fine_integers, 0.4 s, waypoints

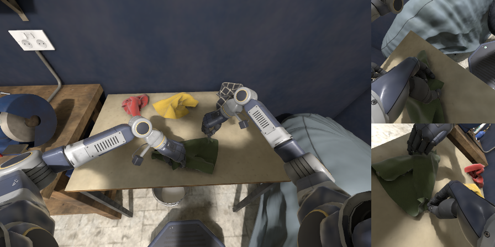R 513 -142 831, 0 -1 -100, -1 100 -1, 0, tips 13 44 124, 21 50 126, 5 50 125, -13 47 121, -28 49 109. L 378 22 815, -1 -2 -100, 29 96 -2, 17, tips 15 -24 124, 15 -70 125, 6 -43 75, -10 -40 66, -22 -39 60. Base. Head -3 50. Camera 111 -4 1402, 64 -3 -77, -5 -100 0
51313,-14175,83149,132,-31371,174,0,1329,4409,12390,2069,5004,12555,472,5003,12486,-1293,4742,12124,-2772,4861,10891,37766,2153,81536,-4607,-31050,321,1726,1497,-2423,12440,1490,-6956,12531,622,-4342,7457,-972,-3982,6626,-2161,-3867,5978,0,0,0,-543,8716

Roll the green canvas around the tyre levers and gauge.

51341,-14187,83144,131,-31370,184,23,1694,6354,11533,1951,3603,11960,492,4447,12187,-1287,4809,12160,-2780,4855,10892,37853,2141,81391,-4596,-31051,318,1367,1522,-2809,12438,1491,-6564,12532,612,-4344,7484,-1056,-3990,6630,-2142,-3859,5973,20,0,0,-548,8715
